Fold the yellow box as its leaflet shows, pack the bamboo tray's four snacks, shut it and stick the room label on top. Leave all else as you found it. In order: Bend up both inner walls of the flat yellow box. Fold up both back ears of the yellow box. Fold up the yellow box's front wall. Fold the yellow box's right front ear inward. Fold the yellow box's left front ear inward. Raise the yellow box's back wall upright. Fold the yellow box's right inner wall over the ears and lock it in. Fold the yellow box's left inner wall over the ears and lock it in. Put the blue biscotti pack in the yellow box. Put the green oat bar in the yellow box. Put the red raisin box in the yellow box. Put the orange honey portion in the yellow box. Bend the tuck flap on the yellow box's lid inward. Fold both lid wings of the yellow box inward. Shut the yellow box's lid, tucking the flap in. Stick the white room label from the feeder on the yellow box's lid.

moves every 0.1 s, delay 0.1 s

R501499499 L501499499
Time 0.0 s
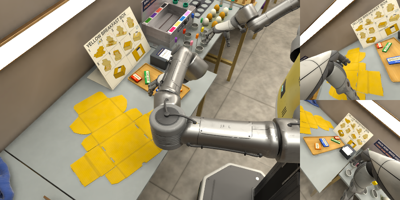C551 R595742544500600500404500528104t509490633i525612635m507613635r489613631e695646529 L518726442500600500596500472104t509510633i525388635m506387635r489387631e515659353

B500502498
B502509494
B504518487
R500497496 B506527480
B507535474
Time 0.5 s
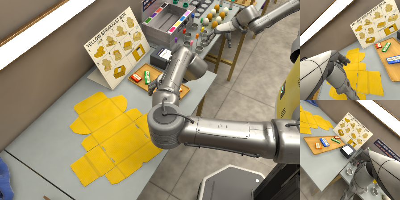C551 R598742541500600500405500532104t509490633i525612635m507613635r489613631e697646522 L518726441500600500595500468104t509510633i525388635m506387635r489387631e510659351

B509543468
B511550463
B513557458
B514562454
B516566451
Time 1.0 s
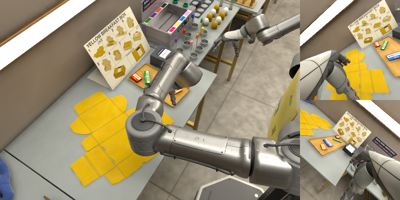C551 R606742522500600500410500544104t509490633i525612635m507613635r489613631e701646490 L513726434500600500590500456104t509510633i525388635m506387635r489387631e493659347

B517568449
B517570447
B517572446
B517572447
L500499498 B516570448
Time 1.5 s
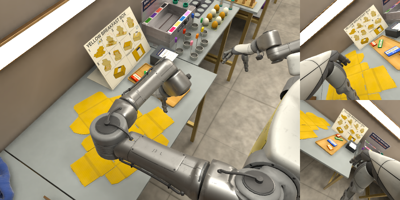C551 R612742496500600500420500560104t509490633i525612635m507613635r489613631e700646446 L504726427500600500580500440104t509510633i525388635m506387635r489387631e469659345

B516567450
B515563453
B514558457
B512552461
B510545466
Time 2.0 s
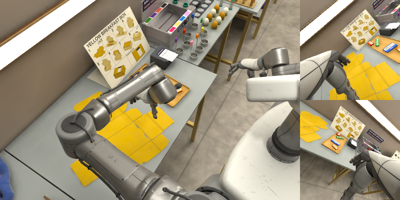C551 R614742472500600500431500573104t509490633i525612635m507613635r489613631e692646409 L495726422500600500569500427104t509510633i525388635m506387635r489387631e448659348

B508538472
B506529478
B504521484
B502512491
hold
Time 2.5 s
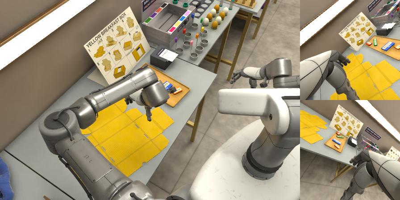C551 R613742462500600500437500578104t509490633i525612635m507613635r489613631e687646393 L492726420500600500563500423104t509510633i525388635m506387635r489387631e439659350

hold
hold
hold
hold
hold
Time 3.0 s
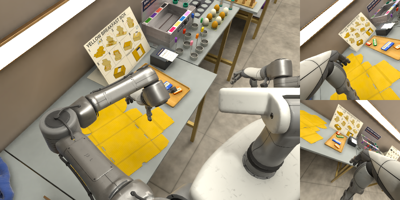C551 R614742462500600500437500578104t509490633i525612635m507613635r489613631e687646393 L492726421500600500563500422104t509510633i525388635m506387635r489387631e439659349

L501500497500500499500
L504501496499500497500
L509503494498500493500e499504498
L513506491497499489500e497505496
L518507487496498485500e495507494
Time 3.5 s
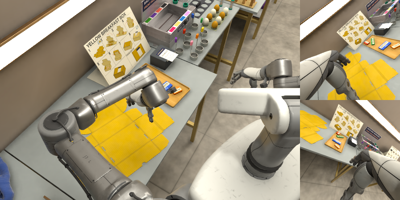C551 R614742462500600500437500578104t509490633i525612635m507613635r489613631e687646393 L496728419509600497563492423104t509510633i525388635m506387635r489387631e438660348

L523507484495497480500e494510492
L528504482495496476500e492512489
L532500480494495472500e492514487
L536495480493493468500e490515484
L538488482492490464500e490516483
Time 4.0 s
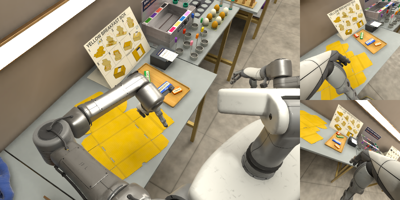C551 R613742462500600500437500578104t509490633i525612635m507613635r489613631e687646393 L513729410551586491558458430104t509510633i525388635m506387635r489387631e434666342

L538478485491487460500e489519480
L533468489490484457500e489521477
L527458495489480454500e488521474
L516450504488477452500e489523472
L502444513487473450500e490526469
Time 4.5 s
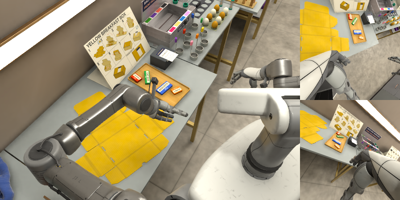C551 R613742462500600500437500578104t509490633i525612635m507613635r489613631e687646393 L531706408598518509520411459104t509510633i525388635m506387635r489387631e428675331

L484442523485469449500e490525467
L462445530483465448500e491524465
L440454536481462448500e492524463
L419469537479459448500e494525461
L401488535477457449500e496525460
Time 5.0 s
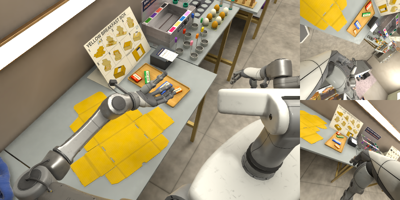C551 R613742462500600500437500578104t509490633i525612635m507613635r489613631e687646393 L507682426564458564460410480104t509510633i525388635m506387635r489387631e423685313

L387510527475455450500e497523460
L381530515473455451500e498520461
L384547501472457453500e499517463
L396556489473461456500e500513468
L413558480474465458500e500508473
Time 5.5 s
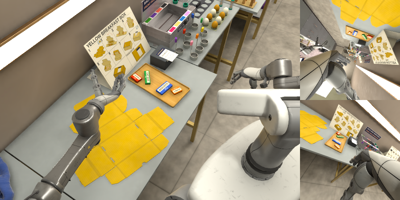C551 R613742462500600500437500578104t509490633i525612635m507613635r489613631e687646393 L446699433469485594419453465104t509510633i525388635m506387635r489387631e421693294

L431551475476470460500e500504479
L446541473479475461500e499501483
L458531473482478462500e498499486
L466523473484480464500e497497489
L473516472485482466500e497496490
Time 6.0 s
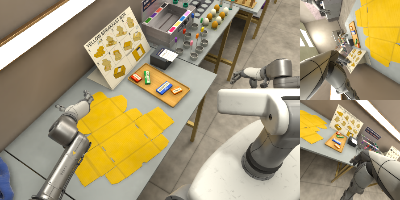C551 R614742462500600500437500578104t509490633i525612635m507613635r489613631e687646393 L417722420444548568421494439104t509510633i525388635m506387635r489387631e421693284

L479513469485483467500e497495488
L485511466485484468500e497494488
L491508464485486470500e497494487
L497506463485489472500e497494487
L502503464485491474500e497494488
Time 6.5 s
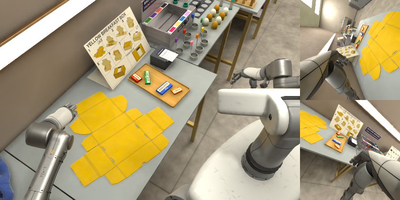C551 R613742462500600500437500578104t509490633i525612635m507613635r489613631e687646393 L412729401469587538442514420104t509510633i525388635m506387635r489387631e419690276

L506500466486493476500e497494489
L508497469488495478500e498494490
L509494473490497481500e498494491
L510493477491498484500e499496493
L509493480493499487500e499497495
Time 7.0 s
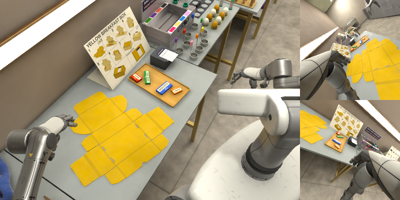C551 R613742462500600500437500578104t509490633i525612635m507613635r489613631e687646393 L417728386501598517455516412104t509510633i525388635m506387635r489387631e418688270

L508493484494499490500e499497496
L506494488496499492500
L504496492497500495500
hold
hold
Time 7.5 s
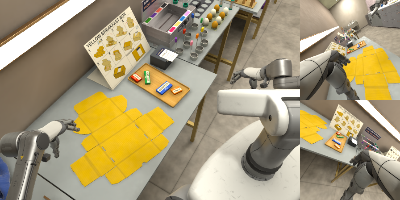C551 R613742462500600500437500578104t509490633i525612635m507613635r489613631e687646393 L421726380513599511458515411104t509510633i525388635m506387635r489387631e418686268

hold
hold
L500499498
hold
L500499498
L501499498
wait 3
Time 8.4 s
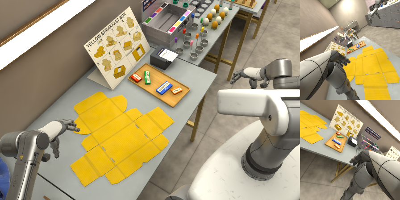C551 R613742462500600500437500578104t509490633i525612635m507613635r489613631e687646393 L421726380513599511458515411104t509510633i525388635m506387635r489387631e418686268

R500502499e499504501 L500502499e500504502
R500508499e499509501 L500508499e500510502
R501515499e499516501 L500515499e500517501
R500520499e499521501 L500521499e500522501
R500525499e499527501 L500526498e501526501
R500528499e499529502 L500529498e502527501
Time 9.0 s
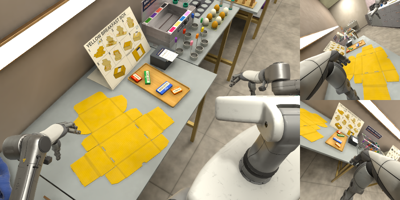C551 R613749462500600500437500578104t509490633i525612635m507613635r489613631e687655393 L421734380513599511458515411104t509510633i525388635m506387635r489387631e418695268

R501525498e499526501 L500525499e501524501
R500522498e499523501 L500522499e500522502
R500520498e499522501 L500520499e500522501
R500520499e499522502 L500521498e500522501
R501520499e499521502 L500520499e500522501
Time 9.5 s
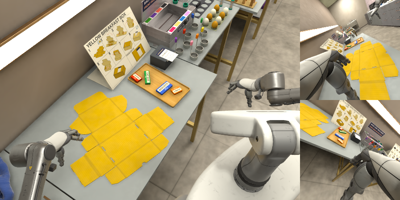C551 R613762462500600500437500578104t509490633i525612635m507613635r489613631e687668393 L421747380513599511458515411104t509510633i525388635m506387635r489387631e418707268

R500520499e499521502 L500520499e500522501
R500520499e499522501 L500521499e500522501
R500520499e499521501 L500521499e500522501
R500520499e499521501 L500520498e500522501
R500520499e499521501 L500520499e500522501
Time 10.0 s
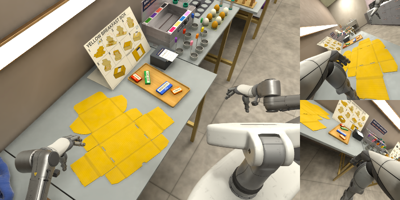C551 R614774462500600500437500578104t509490633i525612635m507613635r489613631e687679393 L421758380513599511458515411104t509510633i525388635m506387635r489387631e418718268

R500517499e499518501 L501518499e499520501
R500512499e499513501 L501513499e499517501
R500505499 L500505499
hold
hold
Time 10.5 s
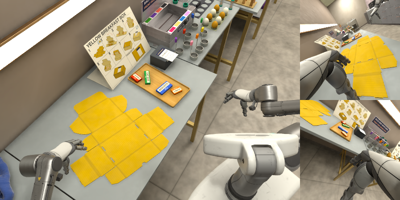C551 R613780462500600500437500578104t509490633i525612635m507613635r489613631e687685393 L421764380513599511458515411104t509510633i525388635m506387635r489387631e418725268

hold
hold
hold
Li499500500m500504500
Li497500500m499525496r499517501
Li494500500m499554477r499546491
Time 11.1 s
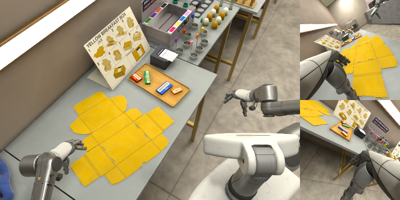C551 R613780462500600500437500578104t509490633i525612635m507613635r489613631e687685393 L421764380513599511458515411103t509510633i524388635m506395635r488390632e418725268

Li493500500m500557458r500566460
Lm501536454r501550443
Lm501514471r502523452
hold
Lm500502493r501500493
